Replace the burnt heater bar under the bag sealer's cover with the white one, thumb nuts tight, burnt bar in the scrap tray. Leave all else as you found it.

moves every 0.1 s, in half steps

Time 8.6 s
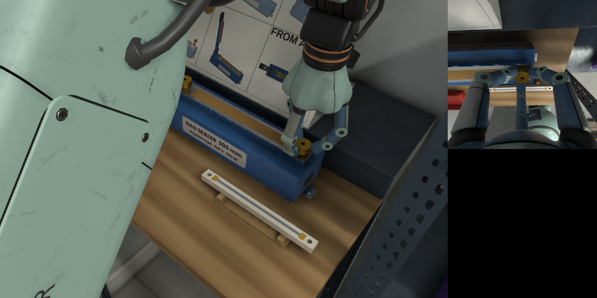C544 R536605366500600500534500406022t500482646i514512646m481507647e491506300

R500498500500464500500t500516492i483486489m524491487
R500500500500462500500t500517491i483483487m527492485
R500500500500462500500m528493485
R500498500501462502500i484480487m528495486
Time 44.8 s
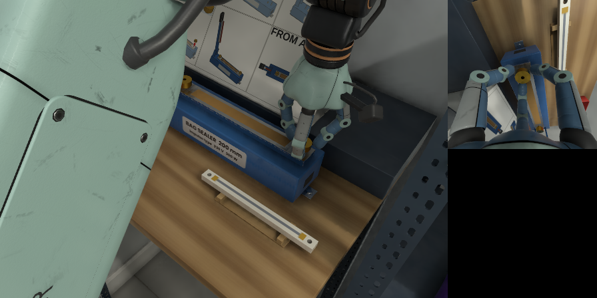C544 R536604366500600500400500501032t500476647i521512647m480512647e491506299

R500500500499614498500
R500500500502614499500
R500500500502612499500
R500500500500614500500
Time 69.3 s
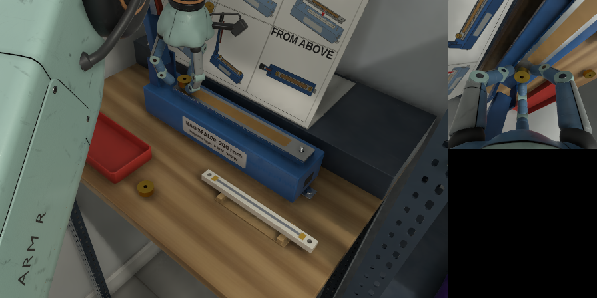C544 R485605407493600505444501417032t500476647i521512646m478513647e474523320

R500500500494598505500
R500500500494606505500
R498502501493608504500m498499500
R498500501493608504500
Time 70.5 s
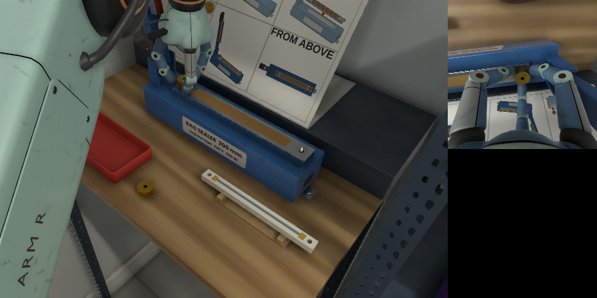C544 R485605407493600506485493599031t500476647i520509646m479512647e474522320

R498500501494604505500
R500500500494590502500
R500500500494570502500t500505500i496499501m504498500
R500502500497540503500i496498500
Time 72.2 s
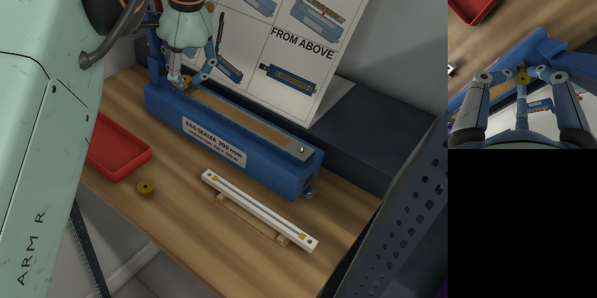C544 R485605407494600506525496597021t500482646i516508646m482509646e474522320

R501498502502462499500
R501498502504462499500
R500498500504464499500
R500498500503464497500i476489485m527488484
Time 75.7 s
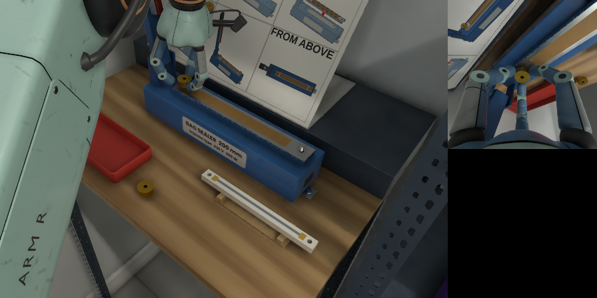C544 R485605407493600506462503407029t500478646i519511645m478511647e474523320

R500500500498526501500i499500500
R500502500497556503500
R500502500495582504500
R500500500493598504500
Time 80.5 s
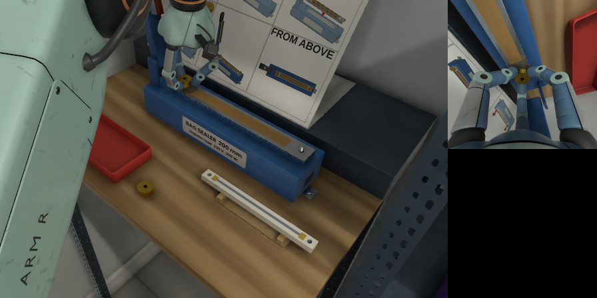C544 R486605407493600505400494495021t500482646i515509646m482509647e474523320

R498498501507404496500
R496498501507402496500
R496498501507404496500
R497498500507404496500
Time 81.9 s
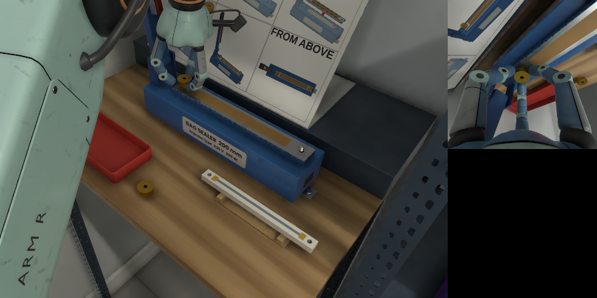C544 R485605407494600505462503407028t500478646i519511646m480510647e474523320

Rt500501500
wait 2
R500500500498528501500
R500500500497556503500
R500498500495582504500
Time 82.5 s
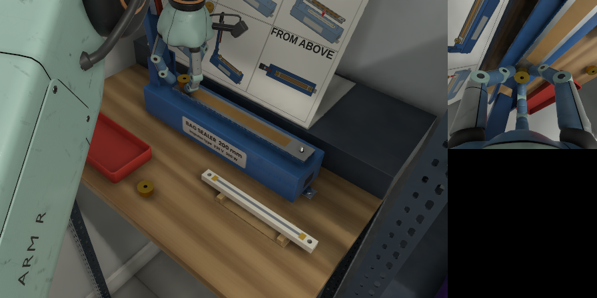C544 R485605407494600506438500421028t500478646i519511646m480510647e474522320

R500500500494600505500
R500500500492606507500
R500500500492608507500
R500500500494608505500
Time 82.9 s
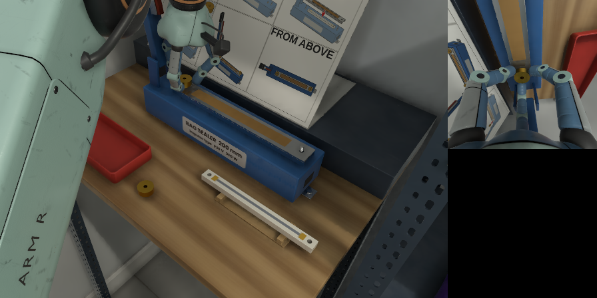C544 R485605407493600506401494490028t500478646i519511646m480510647e474522320

R500500500493608504500
R500500500491606505500t500499500i501500500m499501500
R500502500492606507500
R500500500494608505500i501501500
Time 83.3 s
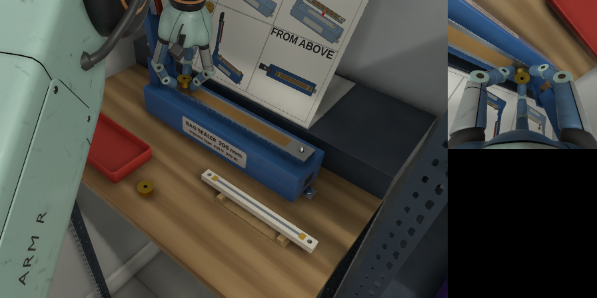C544 R485605407493600506424491565030t500477646i519511646m479511647e474522320

R500498500494608505500t500499501i501501501m500501500
R500500500492608507500
R500500500492608507500
R500500500493608504500i501501500
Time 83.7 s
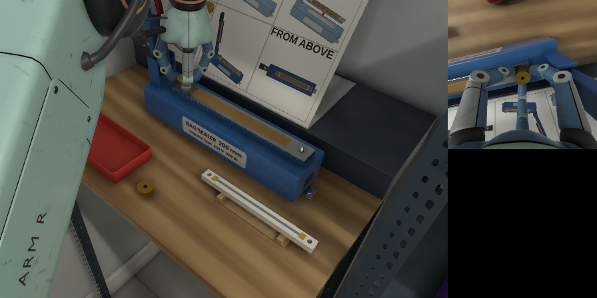C544 R485605407493600506496494600031t500476647i520511647m479512647e474522320

R498500501493606504500
R500500500494590505500
R500500500495570504500t500505500i496498500m505497500
R500500500498538501500
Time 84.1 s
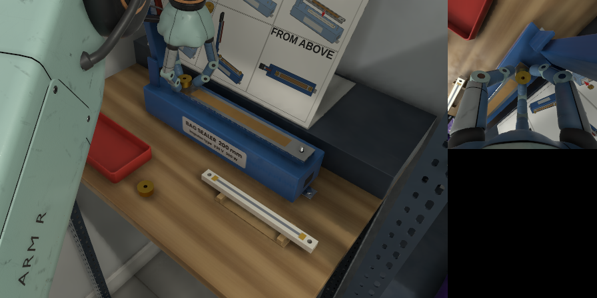C544 R485605407493600506554499584027t500478647i519511647m481511647e474522320

R498500501500512500500t500506500m505497500
Rm501500499
Rt500504498i495497498m507496497
Rt500508496i489494495m513493494
R500502500500496500500t500511494i486492492m516490491
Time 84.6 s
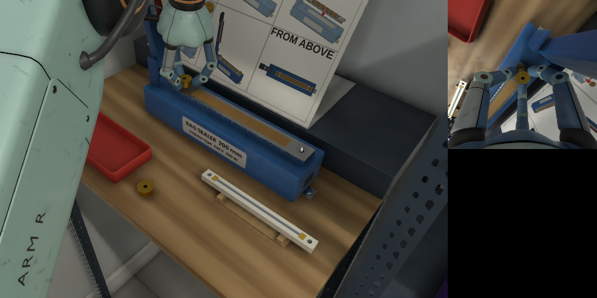C544 R485605407494600506555499584023t500481647i517509647m482510647e474522320

R500500500502474499500
R500500500503446497500t500508496i489494494m513492493
R500500500505420496500t500507497i491495496m511495495
R500498500506402495500i492495496
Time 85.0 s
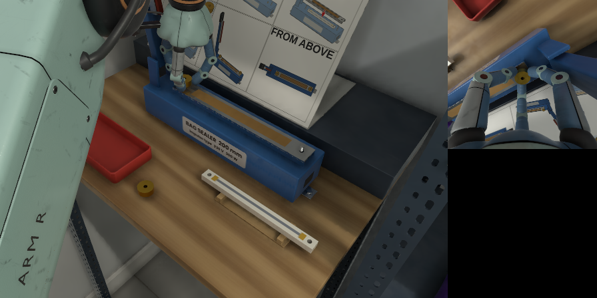C544 R485605407494600505512495599022t500481646i516510646m482509647e474522320

R500498500507392496500i491494496m512495495
R500500500507390496500t500509497i490493495m514494494
R500500500508392493500t500510496i489492494m516494493
R498500501508392493500i488492493m517493492
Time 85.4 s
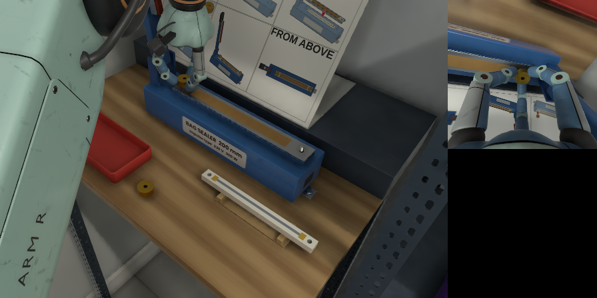C544 R485605407494600506436492576022t500482646i516510646m482509647e474522320

R498500501506392495500
R498500501507392496500t500510495
R498500501507392496500i489492494
R498498501509392495500
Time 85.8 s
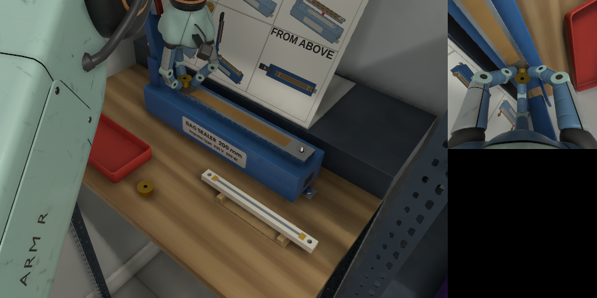C544 R486605407493600505400493505022t500481646i516509646m482509647e475523320

R498498501509394495500
R497500500508394493500
R497500500506392495500
R497498500507396496500
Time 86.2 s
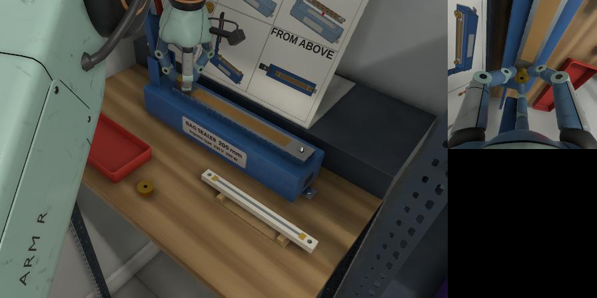C544 R485605407493600505427499431022t500481646i516508646m483509647e474523320

R498500501507410496500
R498500501506430498500t500509497i491495496m511495495
R497498500503460497500t500503499i497498499m504498498
Rt500499500i501500500m499500500
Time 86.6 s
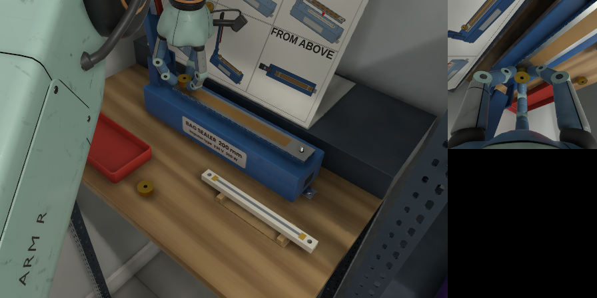C544 R485605407494600505462503407023t500480647i517509646m483509647e474522320

Rt500497500i502502500m497502500
Rt500497500i502502500m497502500
hold
Ri501501500
hold
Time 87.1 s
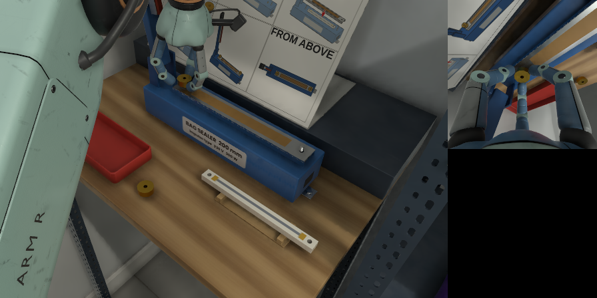C544 R485605407494600506462503407030t500476647i520511646m480511647e474522320

hold
Rm499501500
Ri501501501
hold
Rt500499500
R500500500498504501500i500501500
R500500500498526501500
R501502502497554503500
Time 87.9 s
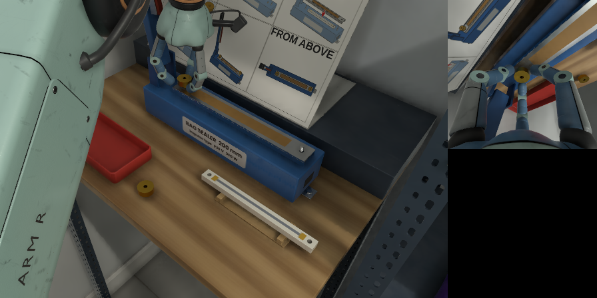C544 R485605407494600505455502411032t500476647i521512647m479512647e474522320

R500500500495580504500
R500500500494598505500
R500500500494608505500
R498502501492608507500m499500500
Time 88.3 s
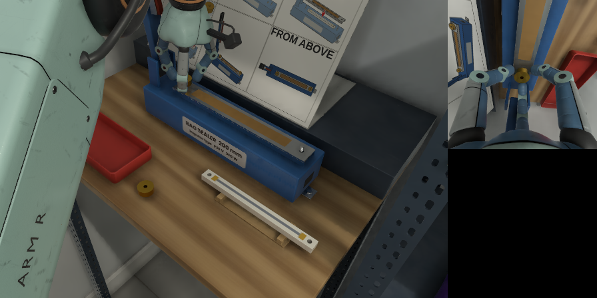C544 R485605407493600506408496461032t500476647i521512647m479512647e474522320

R500500500492606507500
R500500500491608505500
R500500500491610505500
R500500500493608504500
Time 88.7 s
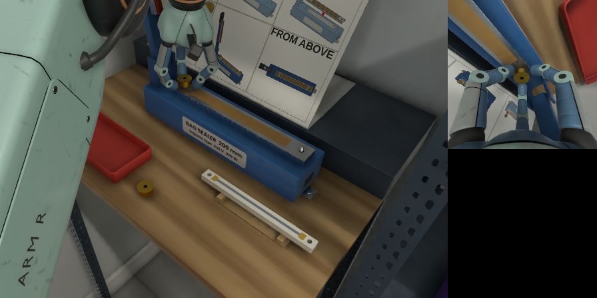C544 R485605407493600505409492540032t500476647i521512647m480512647e474522320

R500500500494608505500
R500500500494608505500
R500500500492606507500
R500500500492606507500
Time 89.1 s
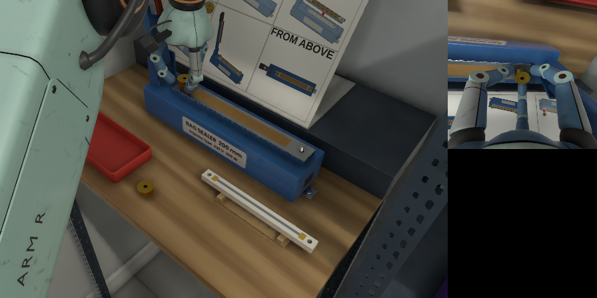C544 R485605407493600506466492594032t500476647i521512647m479512647e474522320

R500500500494608505500
R498500501493606504500i501502500
R500500500493590504500
R500502500495568504500t500506500i496498500m505497500
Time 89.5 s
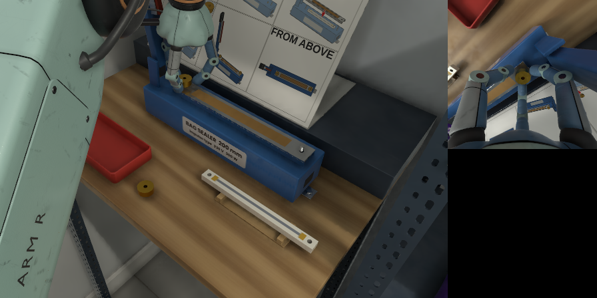C544 R485605407494600505540498592032t500476647i520512646m479512647e474522320

R500500500498540501500
Rt500506500
R500500500500502500500i500501500m500500499
Rt500504498i494497498m507496497
Rt500508496i489494495m512493494
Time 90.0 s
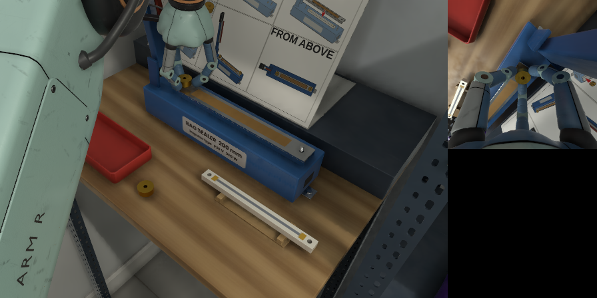C544 R485605407494600506556499583025t500481647i518510647m481511647e474522320

R500500500500494500500t500511494i485491492m516491492
R500500500502472499500t500507497i490495495m511494495
R500500500503446497500
R500498500505420496500
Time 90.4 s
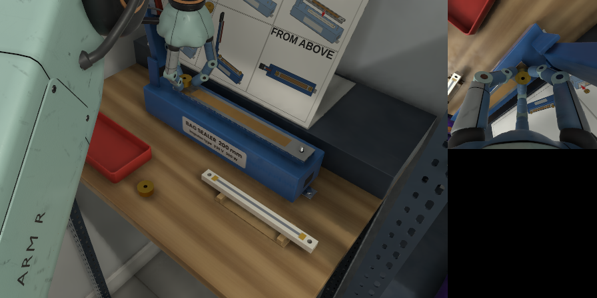C544 R485605407494600506537497593023t500481646i517510646m482510647e474522320

R500498500506400495500m512495495
R498500501507394496500t500508496i490494495m513495494
R498500501507392496500t500509496i489493494m515494493
R498498501508392493500t500511495i488492493m517493492
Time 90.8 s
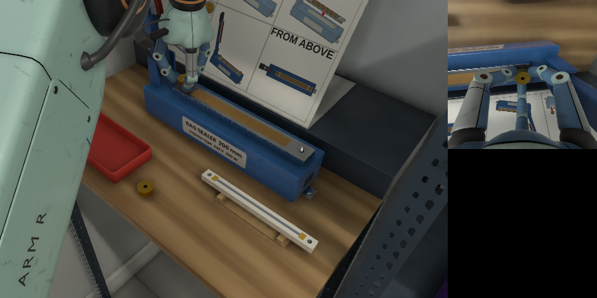C544 R485605407493600506462492592023t500481646i516510646m482509647e474522320

R498498501508392493500
R498498501506390495500
R498498501507392496500m517494492
R498498501507394496500
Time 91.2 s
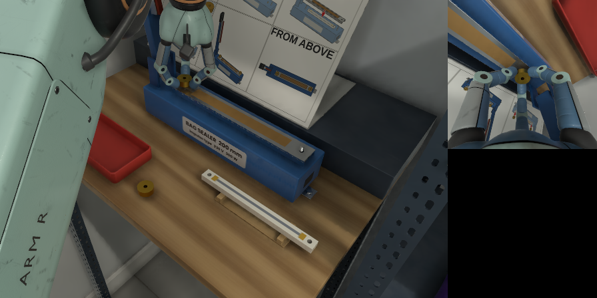C544 R486605407493600505407492535022t500481646i516510646m482509647e474523320

R497498500509392495500
R497498500509392495500
R497498500509392495500
R497498500506392495500i490492495
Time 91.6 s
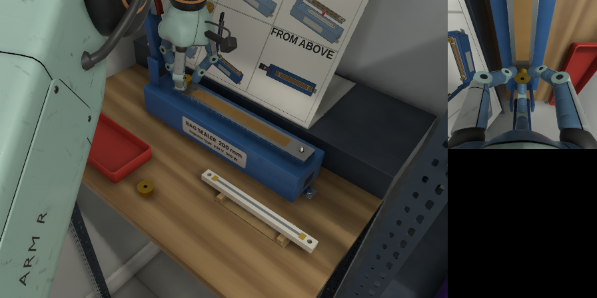C544 R486605407493600506410497456022t500481646i516510645m482509647e474522320

R497498500506396495500
R497500500507410496500
R497498500506430498500t500508496i492494496m512495494
R497498500502462499500t500503499i497498499m504498499
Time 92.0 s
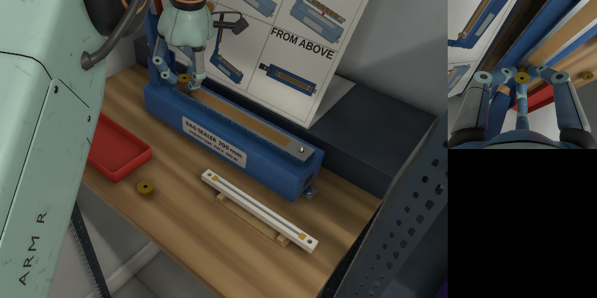C544 R486605407493600506457502410022t500481647i516509646m483510647e474522320

R497500500500486500500t500499500i500501500m499500500
Rt500497500i502502500m497502500
Ri502502500m496502500
hold
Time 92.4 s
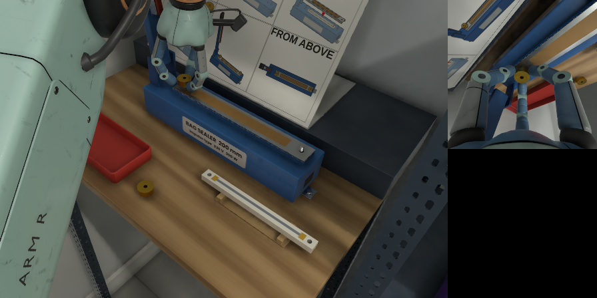C544 R485605407493600505463502407028t500477647i519510646m481511647e474523320

Rt500499500m498501500
hold
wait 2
R500500500498528501500t500499500i501501501
R500500500497558503500
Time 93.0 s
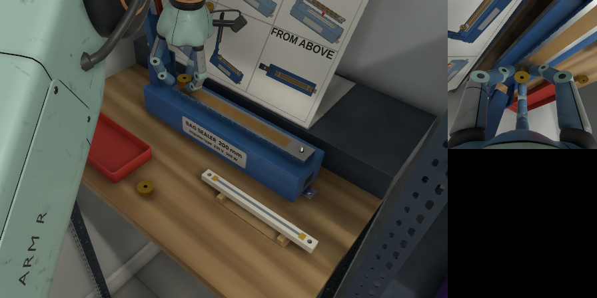C544 R485605407493600505455502411031t500476647i519511646m479512647e474523320

R500500500495582504500
R500500500494598505500i501500500
R500500500493606504500
R500500500491608505500
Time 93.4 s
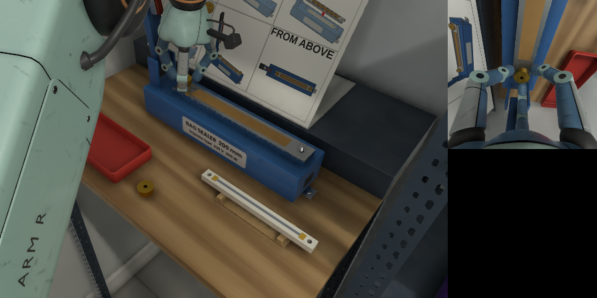C544 R485605407493600506408496461031t500476647i521512647m480512647e474522320

R500500500492608507500m499501500
R500500500494608505500
R500500500493608504500
R500500500491608505500
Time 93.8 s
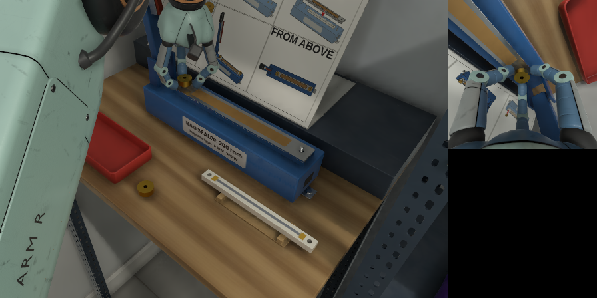C544 R485605407494600506409492540032t500476647i521512647m479512647e474522320

R500502500492608507500
R500500500494610505500
R500500500494608505500
R500500500492608507500
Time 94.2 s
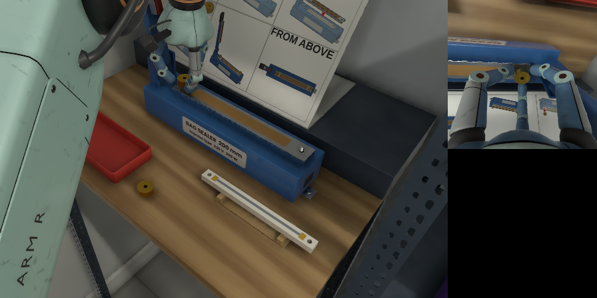C544 R485605407494600506467492594032t500476647i521512647m479512647e474522320

R500500500492608507500
R498500501492606507500
R498500501493590504500
R500500500494568502500t500506500i496499500m504497500
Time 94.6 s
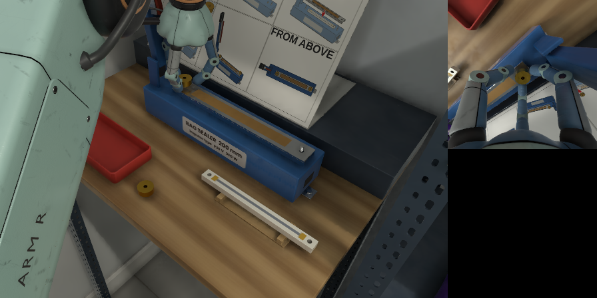C544 R485605407493600505542498591032t500476647i521511646m479512647e474522320

R500500500498538501500i496498500
R501500502500514500500m505497500
Rt500506500i500501500m501500500
Rt500504498i495498498m505497498
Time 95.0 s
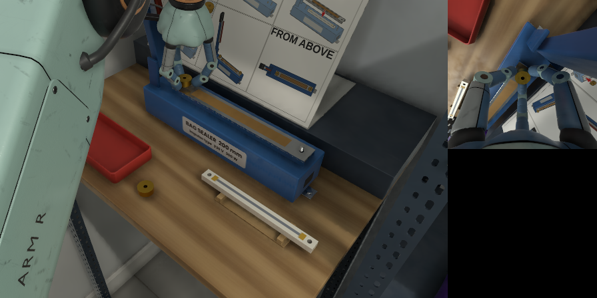C544 R485605407494600505557499582025t500481648i518510647m481511647e474522320

R500500500t500508496i490495495m510494495
R500500500500496500500t500511494i485491493m515491492
R500500500502472499500i486492493
R500500500504446499500m514493493
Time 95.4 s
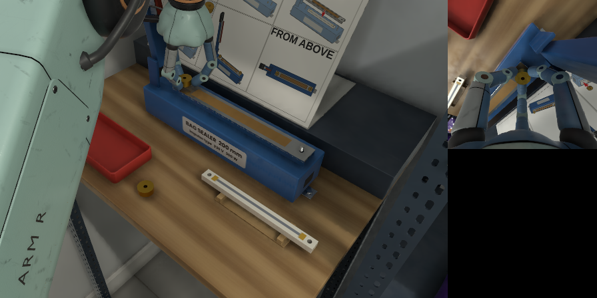C544 R485605407493600505544498590022t500482646i517510646m482510646e474522320

R500498500506420498500
R500498500506400495500i488493494
R500500500508392493500
R500500500509392495500
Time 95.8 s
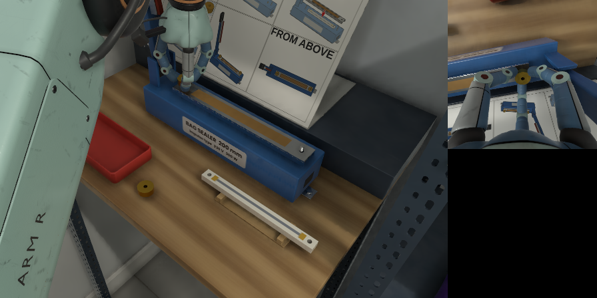C544 R485605407493600506472493596022t500482646i517510646m482510646e474522320

R500498503507390496500
R500498503506392495500
R498500501508392493500
R498500501509392495500
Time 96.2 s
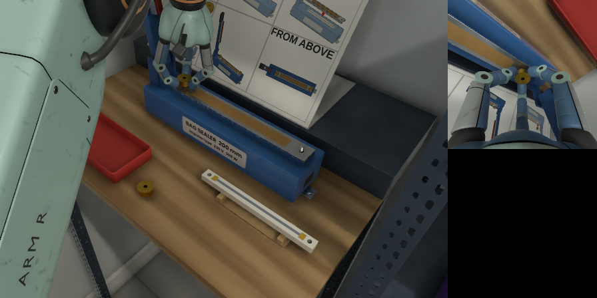C544 R486605407494600505411492545022t500482646i516509646m482510647e474522320

R498498501509392495500
R497498503507392496500
R496500501506390495500
R496500501508390493500
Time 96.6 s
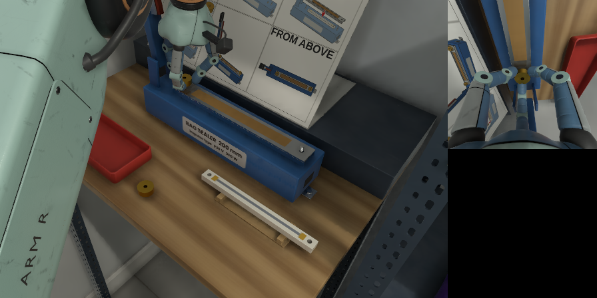C544 R486605407494600505406496466022t500482646i516509646m482509646e474523320

R497500500509392495500
R497500500507396496500
R497498500506408498500
R497500500506430498500t500508496i491495496m511496495
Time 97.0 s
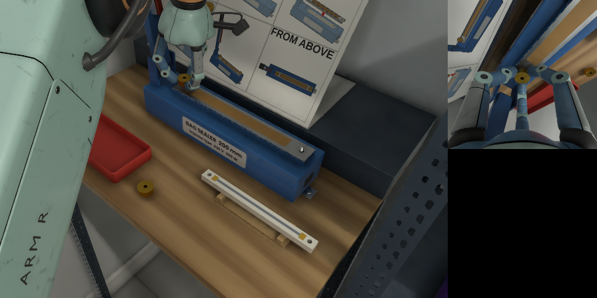C544 R486605407493600505452501412022t500481646i516509646m482509646e474523320

R497500500503462497500t500503499i497498499m504499499
R496498498502486499500t500499500i501501500m499500500
R497500500t500497500i502502500m497502500
Rt500497500i502502500m496502500
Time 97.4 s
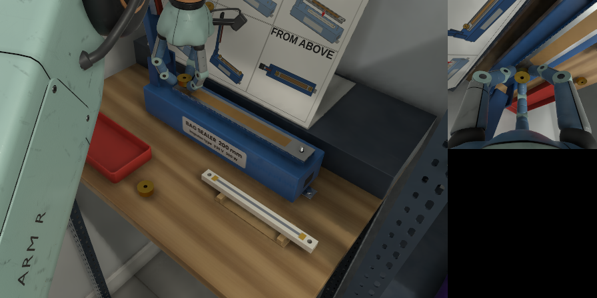C544 R485605407494600506463503407027t500478647i519510646m481510647e474522320

hold
Rt500499500i501501500m499501500
Rt500499500
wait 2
R500500500497526503500t500499500i501501501
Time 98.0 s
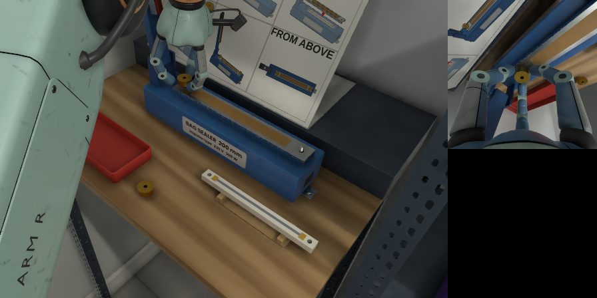C544 R485605407493600506460503408031t500476647i520511646m479512647e474522320

R500500500495556504500
R500500500495582504500
R500500500494598505500
R500500500494606505500
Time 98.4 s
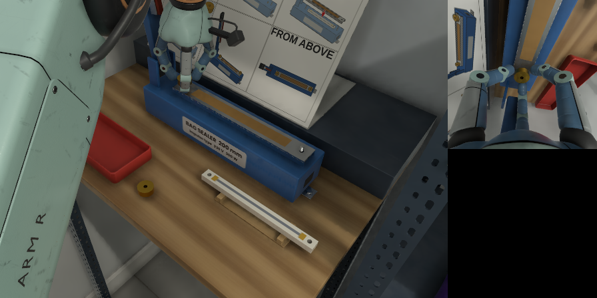C544 R485605407493600506413497451032t500476647i521512647m480512646e474522320

R500500500493608504500
R500500500491608505500m499501500
R500500500492606507500
R500500500494606505500
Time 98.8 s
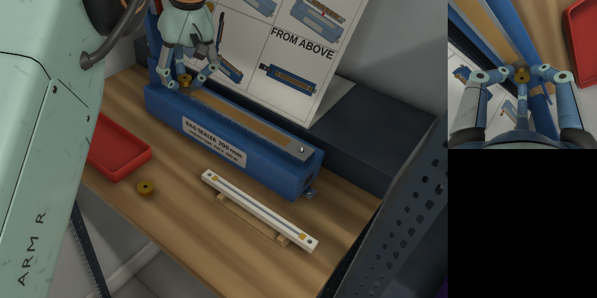C544 R485605407493600506405492530032t500476647i521512647m479512646e474522320

R500500500494606505500
R500500500492608507500
R500500500492608507500
R500500500491608505500
